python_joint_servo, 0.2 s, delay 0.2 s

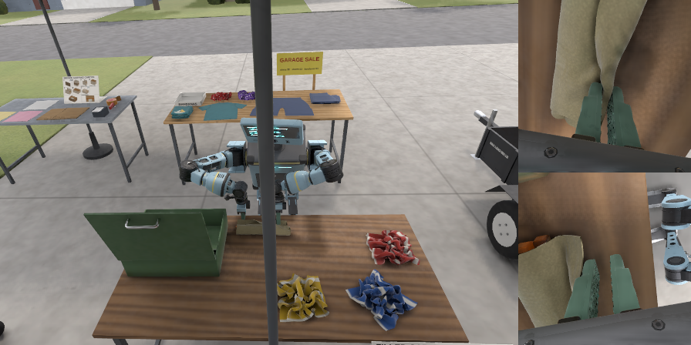R joints 139 49 -111 132 -84 77 -11, 375 -195 43, -7 0 -100, -100 -1 7, 13. L joints 142 10 -113 122 -102 72 23, 417 8 40, 35 1 -94, -94 1 -35, 8. Torso joints 331. Base. Camera 1729 17 1265, -83 -6 -56, -5 100 -5
right.servo_j([2.421, 0.857, -1.941, 2.300, -1.460, 1.343, -0.195])
right.gripper.move(0.013)
left.servo_j([2.483, 0.166, -1.965, 2.123, -1.783, 1.252, 0.410])
left.gripper.move(0.008)
torso.move(0.331)
base.move(0.000, 0.000, 0.000)

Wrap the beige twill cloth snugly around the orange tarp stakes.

right.servo_j([2.517, 0.862, -1.881, 2.282, -1.370, 1.406, -0.221])
left.servo_j([2.476, 0.164, -1.971, 2.120, -1.790, 1.248, 0.411])
left.gripper.move(0.006)
torso.move(0.334)
